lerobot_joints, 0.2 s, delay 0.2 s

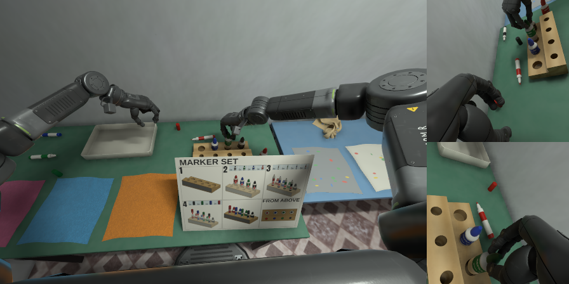R joints 92 32 -123 87 77 -23 22, 536 -106 123, 2 -2 -100, 71 70 0, 10, tips 15 32 124, 24 57 126, 6 57 126, -10 43 56, -22 42 51. L joints 74 45 -76 73 103 -59 -43, 562 224 204, 0 0 -100, -46 89 0, 34, tips 15 -22 124, 24 -71 125, 6 -71 125, -10 -40 66, -22 -40 59. Torso joints 395. Base. Head -4 52. Camera 69 -4 680, 61 -4 -79, -7 -100 0
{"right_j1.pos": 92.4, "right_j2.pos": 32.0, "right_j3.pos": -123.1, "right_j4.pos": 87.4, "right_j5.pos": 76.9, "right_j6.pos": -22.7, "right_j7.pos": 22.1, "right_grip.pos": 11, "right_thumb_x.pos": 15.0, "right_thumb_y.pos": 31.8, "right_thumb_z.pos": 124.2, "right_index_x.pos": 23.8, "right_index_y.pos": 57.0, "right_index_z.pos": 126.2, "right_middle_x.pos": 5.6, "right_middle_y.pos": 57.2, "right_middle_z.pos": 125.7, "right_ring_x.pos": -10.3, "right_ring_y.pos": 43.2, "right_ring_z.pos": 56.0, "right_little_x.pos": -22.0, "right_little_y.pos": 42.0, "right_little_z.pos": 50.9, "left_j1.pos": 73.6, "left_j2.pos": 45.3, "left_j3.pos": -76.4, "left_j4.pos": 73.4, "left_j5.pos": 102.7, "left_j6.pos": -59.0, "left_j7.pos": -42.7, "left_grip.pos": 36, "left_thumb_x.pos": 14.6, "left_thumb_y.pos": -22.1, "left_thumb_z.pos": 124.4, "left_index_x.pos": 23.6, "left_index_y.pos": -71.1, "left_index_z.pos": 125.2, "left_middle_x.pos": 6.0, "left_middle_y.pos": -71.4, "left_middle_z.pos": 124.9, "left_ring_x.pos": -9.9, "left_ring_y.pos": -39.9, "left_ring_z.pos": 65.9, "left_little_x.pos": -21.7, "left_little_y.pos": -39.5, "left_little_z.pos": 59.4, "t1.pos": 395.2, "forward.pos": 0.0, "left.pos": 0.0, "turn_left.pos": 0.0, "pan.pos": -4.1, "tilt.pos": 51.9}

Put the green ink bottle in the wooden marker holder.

{"right_j1.pos": 92.4, "right_j2.pos": 32.2, "right_j3.pos": -123.1, "right_j4.pos": 87.2, "right_j5.pos": 77.3, "right_j6.pos": -22.6, "right_j7.pos": 21.5, "right_grip.pos": 0, "right_thumb_x.pos": 17.7, "right_thumb_y.pos": 49.8, "right_thumb_z.pos": 118.2, "right_index_x.pos": 21.4, "right_index_y.pos": 45.7, "right_index_z.pos": 122.1, "right_middle_x.pos": 5.4, "right_middle_y.pos": 49.6, "right_middle_z.pos": 122.4, "right_ring_x.pos": -10.6, "right_ring_y.pos": 42.7, "right_ring_z.pos": 55.5, "right_little_x.pos": -21.6, "right_little_y.pos": 41.9, "right_little_z.pos": 50.9, "left_j1.pos": 73.6, "left_j2.pos": 45.3, "left_j3.pos": -76.4, "left_j4.pos": 73.3, "left_j5.pos": 102.7, "left_j6.pos": -59.0, "left_j7.pos": -42.7, "left_grip.pos": 36, "left_thumb_x.pos": 14.7, "left_thumb_y.pos": -22.0, "left_thumb_z.pos": 124.4, "left_index_x.pos": 23.6, "left_index_y.pos": -71.0, "left_index_z.pos": 125.1, "left_middle_x.pos": 6.0, "left_middle_y.pos": -72.0, "left_middle_z.pos": 124.8, "left_ring_x.pos": -10.0, "left_ring_y.pos": -40.2, "left_ring_z.pos": 65.3, "left_little_x.pos": -21.5, "left_little_y.pos": -39.5, "left_little_z.pos": 59.5, "t1.pos": 395.2, "forward.pos": 0.0, "left.pos": -0.1, "turn_left.pos": 0.0, "pan.pos": -4.0, "tilt.pos": 51.9}
